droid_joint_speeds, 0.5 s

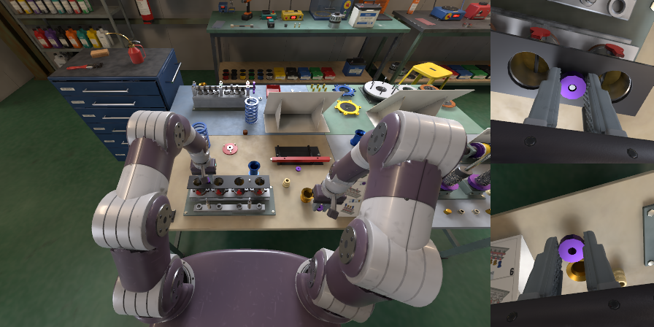R joints 19 5 40 114 0 21 -16, 326 -282 938, -1 0 -100, 7 100 0, 26. L joints -3 29 32 87 0 32 6, 469 165 906, 0 0 -100, -4 100 0, 27. Torso joints 735. Base. Head 0 52. Camera 19 -1 1604, 61 0 -79, 0 -100 0

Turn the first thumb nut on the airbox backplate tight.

[0.00, 0.00, 0.00, -0.01, 0.00, 0.00, 0.00, 0.83, 0.00, -0.01, 0.00, 0.01, 0.01, -0.01, -1.95, 1.00, 0.000, 0.000, 0.000, 0.000, 0.00, 0.00]
